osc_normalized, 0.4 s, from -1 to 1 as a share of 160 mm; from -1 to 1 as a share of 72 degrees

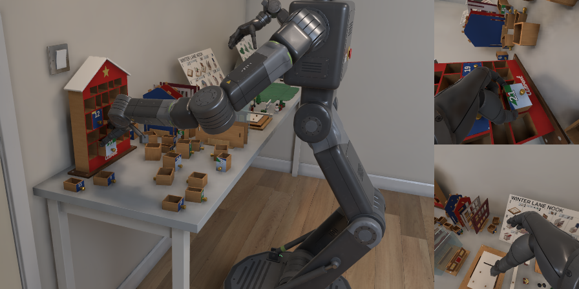R 383 -461 337, 0 50 -86, 100 0 0, 96, tips 15 -12 123, 21 106 124, 4 106 125, -13 107 122, -28 104 102. L 601 283 97, 70 0 -71, -1 100 -2, 36, tips 15 -11 124, 16 -80 125, 7 -45 63, -10 -43 56, -22 -41 51. Base. Camera -179 1388 587, 32 -88 -35, -94 -35 3

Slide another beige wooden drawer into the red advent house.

[-0.003, 0.001, 0.001, 0.000, 0.000, 0.000, -1.00, 0.000, 0.000, 0.000, 0.000, 0.000, 0.000, 0.000, 0.000, 0.000, 0.000, 0.000, 0.000, 0.000, 0.000, 0.000, 0.022, -0.001, 0.003, 0.000, 0.000, 0.000, 0.55, -0.005, 0.081, 0.024, -0.008, -0.079, 0.028, 0.000, 0.000, 0.000, 0.000, 0.000, 0.000, 0.000, 0.000, 0.000, 0.000, 0.000, 0.000]
